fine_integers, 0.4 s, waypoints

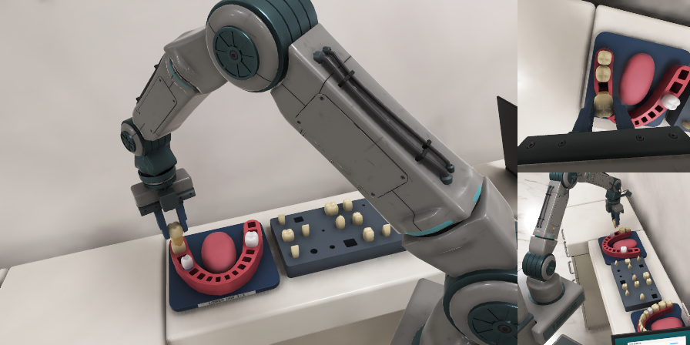R 629 6 132, 0 0 -100, -44 -90 0, 28. Base. Camera 78 379 627, 54 -66 -52, -81 -58 -11
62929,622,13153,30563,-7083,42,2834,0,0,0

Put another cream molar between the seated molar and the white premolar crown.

62928,621,11628,30577,-7035,69,36,-3,-2,-1
